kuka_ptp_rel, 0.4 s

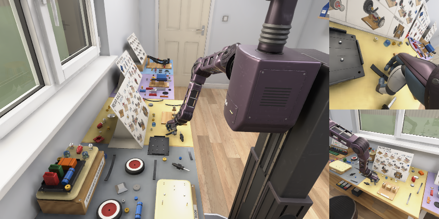R joints 31 69 -104 91 -5 -50 145, 280 -440 3, 0 1 -100, 63 -78 -1, 13, tips 14 21 90, 14 57 91, 5 37 62, -8 34 56, -18 32 50. Torso joints 783. Base. Camera 315 531 734, 1 -86 -50, -100 -3 3

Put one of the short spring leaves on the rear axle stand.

PTP_REL {A1 0.18, A2 -0.53, A3 -0.50, A4 -0.62, A5 -0.10, A6 0.09, A7 0.46}
GRIP(13.5)
